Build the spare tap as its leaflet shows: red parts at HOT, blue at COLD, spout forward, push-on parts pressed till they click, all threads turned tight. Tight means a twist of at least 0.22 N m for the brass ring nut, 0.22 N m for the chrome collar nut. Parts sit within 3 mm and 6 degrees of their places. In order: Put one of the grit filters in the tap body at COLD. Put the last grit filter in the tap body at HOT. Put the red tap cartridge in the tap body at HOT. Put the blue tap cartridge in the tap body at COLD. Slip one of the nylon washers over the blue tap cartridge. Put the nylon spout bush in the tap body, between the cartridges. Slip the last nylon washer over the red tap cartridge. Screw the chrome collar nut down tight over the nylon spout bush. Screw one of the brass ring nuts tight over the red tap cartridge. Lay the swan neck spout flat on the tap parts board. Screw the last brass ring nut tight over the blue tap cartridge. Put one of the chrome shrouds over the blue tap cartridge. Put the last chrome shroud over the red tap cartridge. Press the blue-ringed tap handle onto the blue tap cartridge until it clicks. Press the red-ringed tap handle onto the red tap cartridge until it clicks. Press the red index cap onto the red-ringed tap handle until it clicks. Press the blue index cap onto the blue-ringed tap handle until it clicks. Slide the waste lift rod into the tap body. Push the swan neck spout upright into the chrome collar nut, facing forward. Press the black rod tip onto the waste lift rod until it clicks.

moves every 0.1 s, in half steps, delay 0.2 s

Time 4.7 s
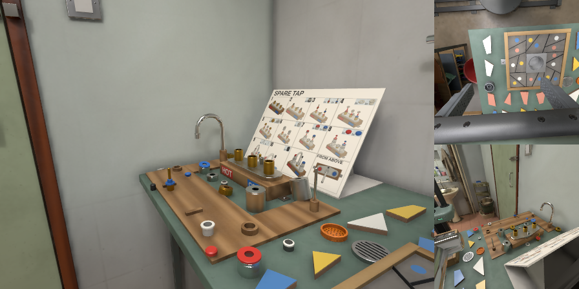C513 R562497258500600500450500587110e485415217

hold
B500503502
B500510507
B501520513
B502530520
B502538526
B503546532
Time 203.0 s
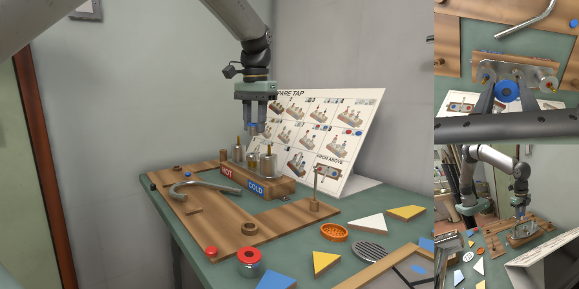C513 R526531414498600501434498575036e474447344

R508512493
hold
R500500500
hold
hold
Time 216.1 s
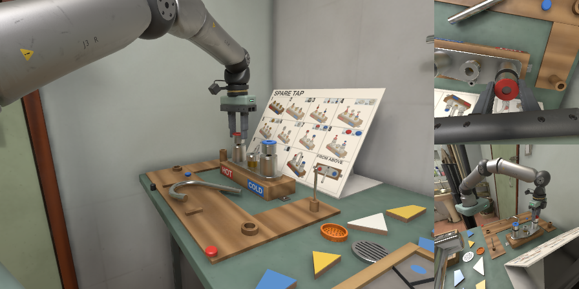C513 R515540441500600500433500575037e471467363

hold
hold
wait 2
R500504500
hold
hold
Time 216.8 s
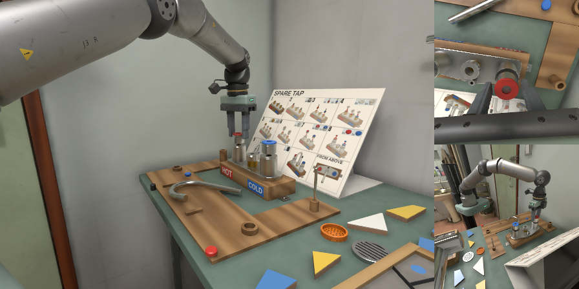C513 R515540441500600500433500575047e471467363

hold
R500478500
R498456492
R491458460
R484474424
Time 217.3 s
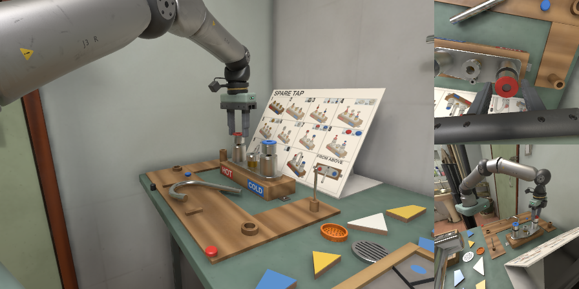C513 R515537441500600500433500575047e471466363

R481490401
R478504395500500500488
R479512393
R479514393
R479518393
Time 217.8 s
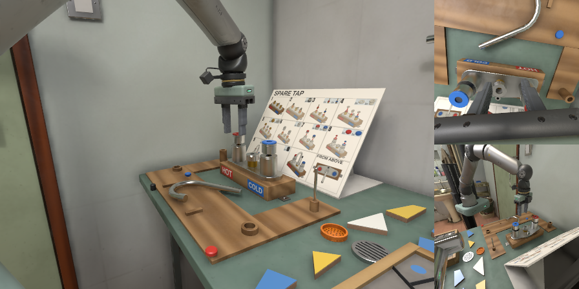C513 R510533417501600501433500575035e467444347

R478520395e485456438
R477522396
R478524395
R477524396
R479526397
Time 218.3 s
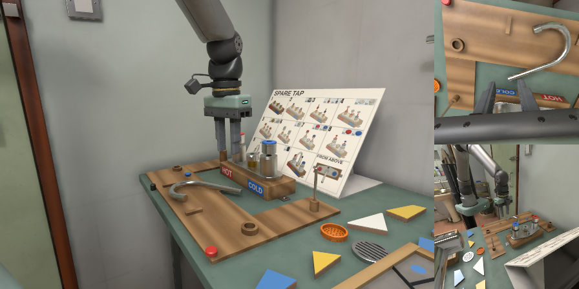C513 R504539388501600501433500575035e461429329

R481530398
R480534400
R481538401499500502500
R482542404
R484552416
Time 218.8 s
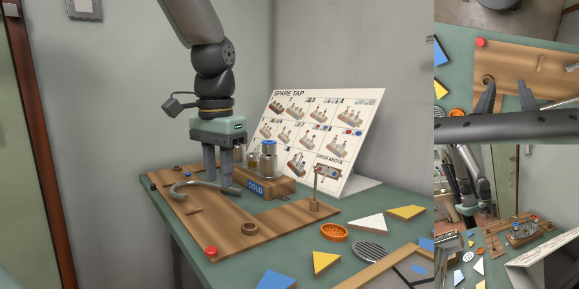C513 R498547359501600501433500575035e455422316

R485556434
R492548458
R497534482
R499518495
hold
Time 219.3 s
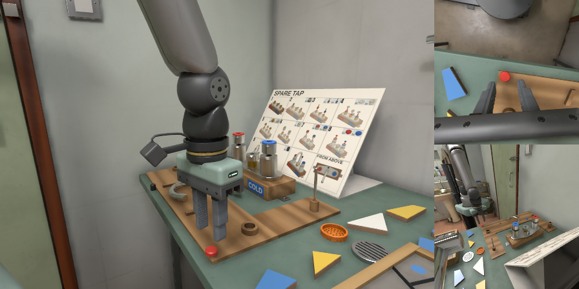C513 R495561341500600501433500575035e461423313

hold
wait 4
R500498500
hold
hold
hold
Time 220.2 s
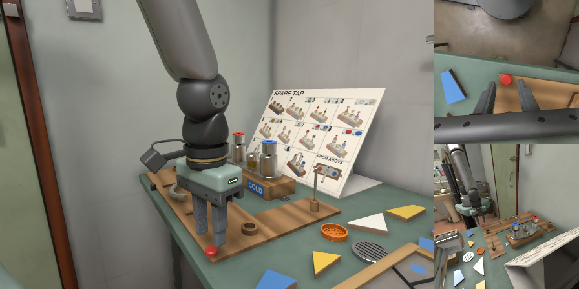C513 R494562341500600500433500575035e461424314

R502516501
R502530501
R500530500
R498522499
R500514500
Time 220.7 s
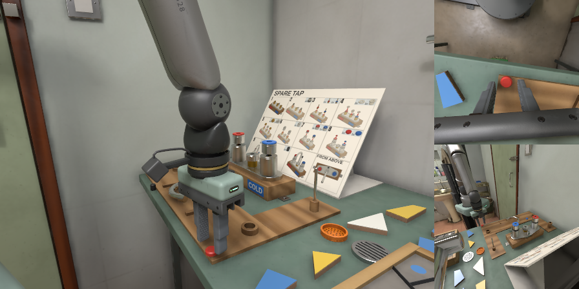C513 R495566341500600500433500575035e463425315

hold
hold
R500500500500500500475
hold
hold
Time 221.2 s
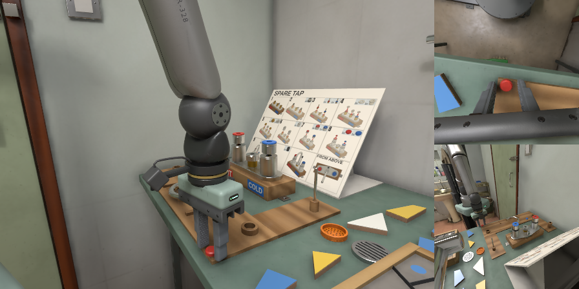C513 R495568341500600500433500575026e466427317

hold
R500498500
R500486500
R500476500
R500476500
R500480500
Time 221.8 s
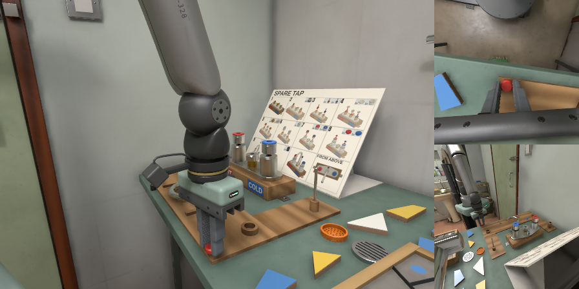C513 R495566341500600500433500575019e465426317

R500488500
hold
hold
hold
R502478508
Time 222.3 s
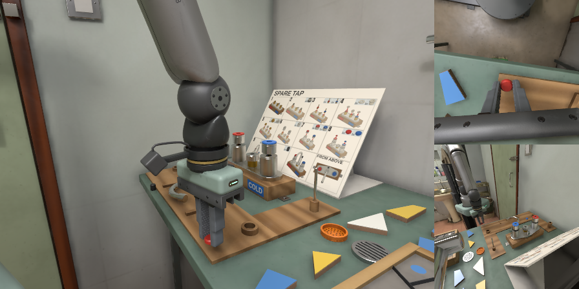C513 R495563341500600500433500575019e462424314

R504458521
R508446546
R516444572
R517450586
R518458592
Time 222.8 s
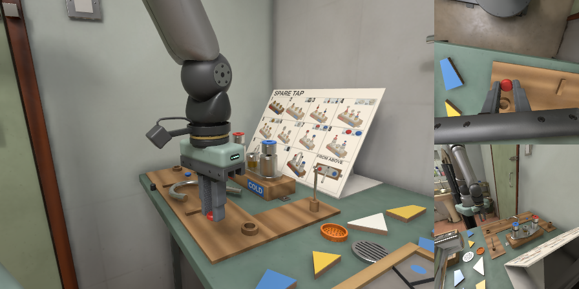C513 R497552351500600500433500575019e456422314

R519466594
R520470597
R520474597
R520474597
R520476597
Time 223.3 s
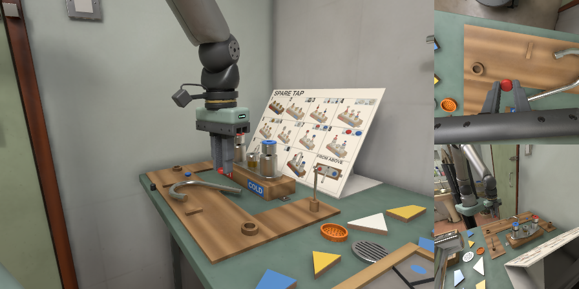C513 R502542378500600500433500575019e458426323

R521478598
R521480598e526538547
R519482599e526542550
R521484598
R520484600
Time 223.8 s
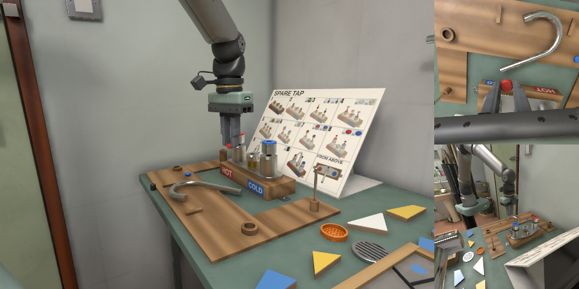C513 R507536402500600500433500575019e463433334

R520486600
R520490600
R519494594503500499500
R517498582
R512506558
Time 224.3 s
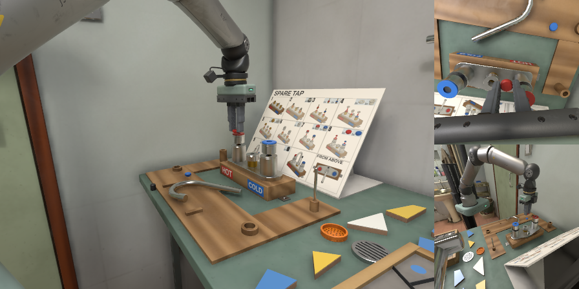C513 R513532432500600500433500575019e470455355

R509512536
R505506515
hold
hold
hold
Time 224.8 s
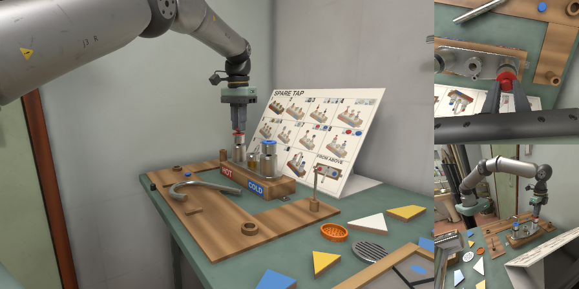C513 R515534441500600501434499575019e471466362

R500506500
R500512500
R500516500
R500516500
R500518500
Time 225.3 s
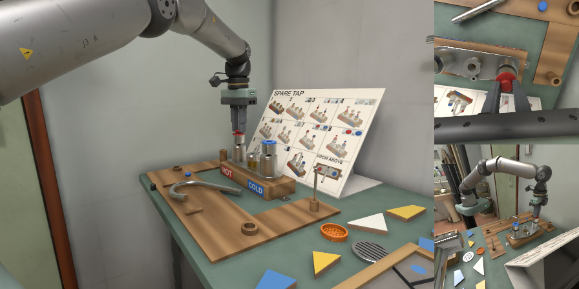C513 R515536441500600501433499575019e471466362

R500524500
R500530500
R500534500
hold
hold
R500524500
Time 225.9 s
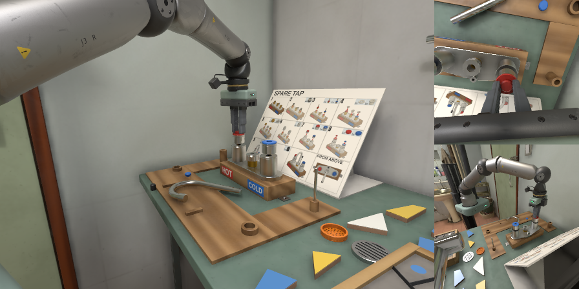C513 R515536441500600502434499575019e471466362

R500514500
R500504500
R500496500
R500494500
hold
hold
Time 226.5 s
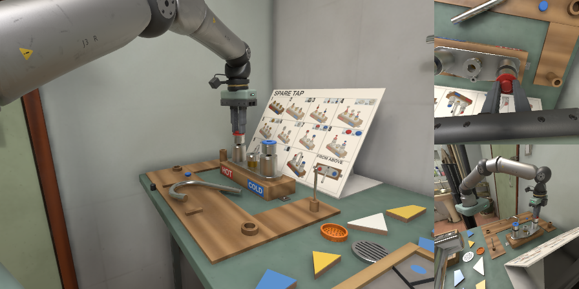C513 R515536441500600501433499575019e471466362

R500496500
R502498501500500500511
hold
hold
R498504499
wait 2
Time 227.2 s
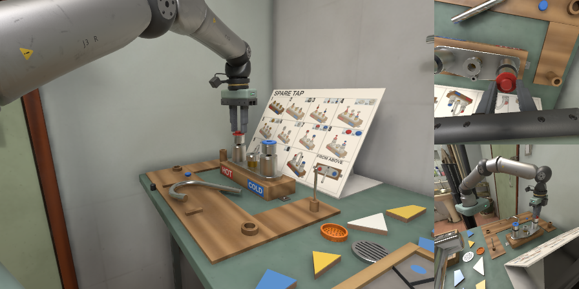C513 R515536441500600501433499575030e471466362

hold
hold
R497478501
R487458499
R454464496
R421486493
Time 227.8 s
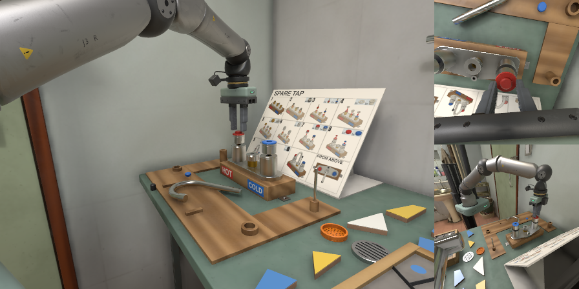C513 R515533441500600501434499575030e471466362

R406512491
R406532491500500500505
R410548491
R414556492
R425568493
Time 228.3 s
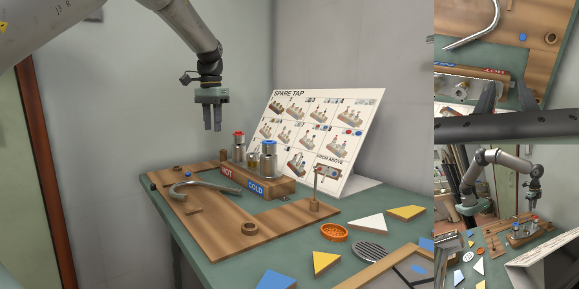C513 R490536439500600501433499575035e459450358

R436576495497500501500
R454580496
R470578496
R485558498
R493536500
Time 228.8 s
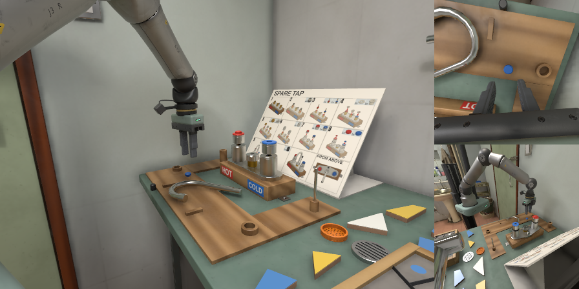C513 R475555438500600500433500575035e454451361

R499516502
hold
hold
hold
R500514500
R500530500
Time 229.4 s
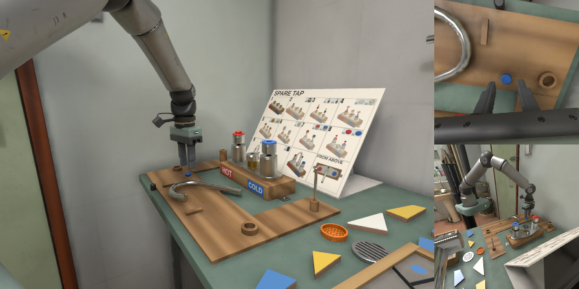C513 R474562438500600500433500575035e454454364

R500532500e510516506
R500524500
R501512498
R500504500
hold
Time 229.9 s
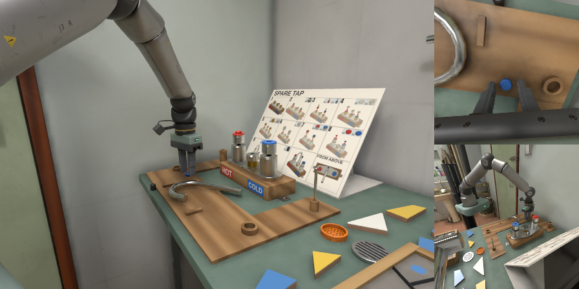C513 R474568438500600500433500575035e456458365

R500500500500500500475
hold
hold
hold
R500498500
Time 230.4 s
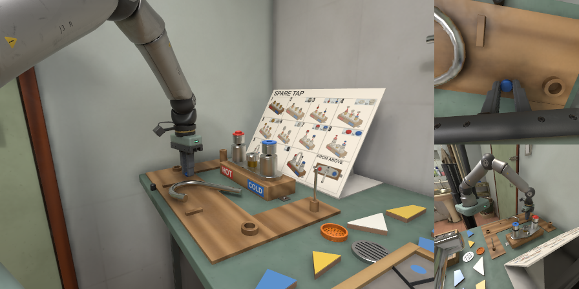C513 R473568437500600500433500575019e456458366

R500488500
R500476500
R500474500
R500480500
R500490500
R500496500
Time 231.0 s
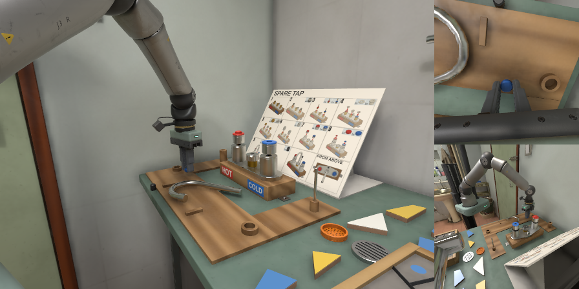C513 R473564437500600500433500575019e455456364

hold
hold
R506478497
R516454493
R536438482
R558434472
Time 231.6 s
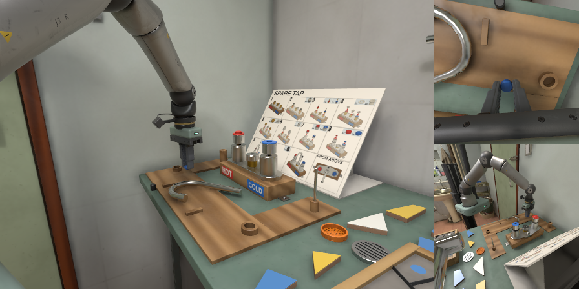C513 R475559437500600500433500575019e455452362

R572438463
R579448460
R584456459
R588460456
R588464456
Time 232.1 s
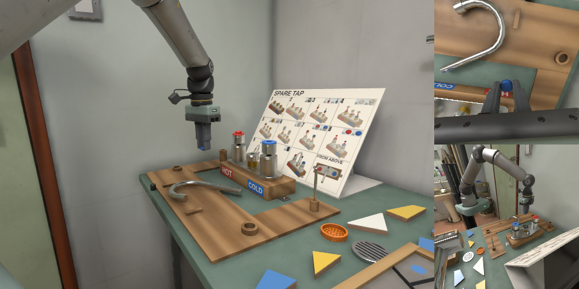C513 R490544429500600500433500575019e460446353

R588470456
R591474456
R589478455
R585484457
R578492462
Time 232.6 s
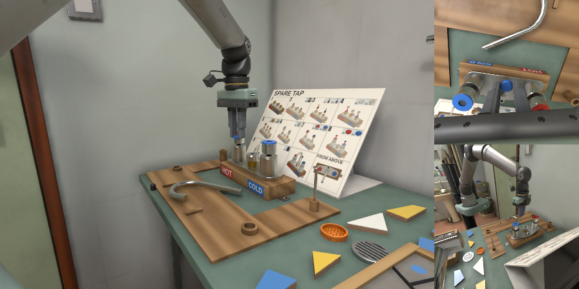C513 R517534416500600500433500575019e471445344

R555502474
R530512485
hold
R503502499
R500500500
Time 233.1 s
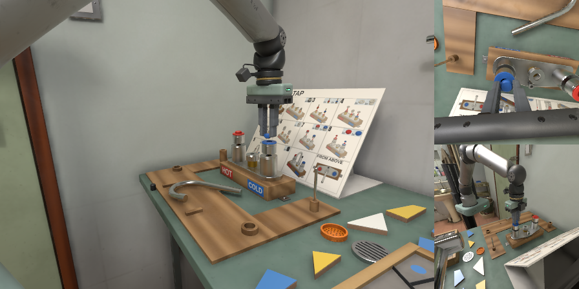C513 R533534408500600500433500575019e477448342

hold
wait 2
R500506500
R500510500501500498500
R500514500
R500514500
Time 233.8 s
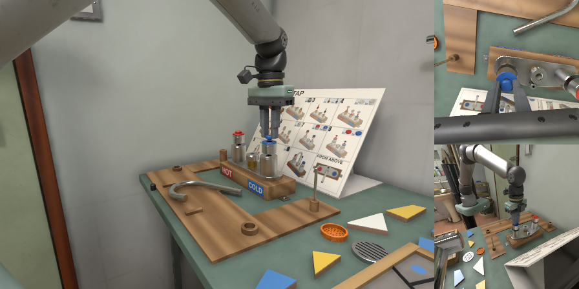C513 R533534408500600500433500575019e477448342

R500516500
R500522500
R500528500
R500530500
R500532500
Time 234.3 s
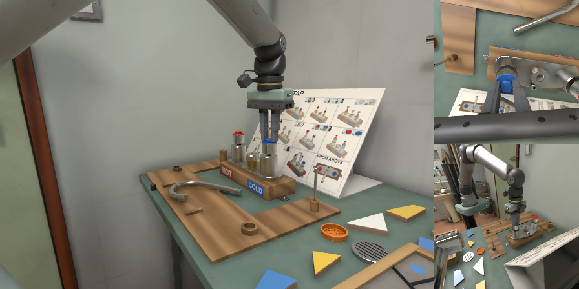C513 R533536408501600501433500575019e477448342

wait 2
R500522500
R500514500
R500504500
R500496500
R500494500
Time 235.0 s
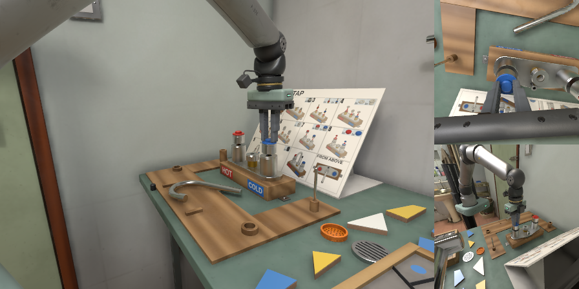C513 R533536408501600500433500575019e477448342

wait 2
R500496500
R500498500500500500511
hold
R500500500
hold
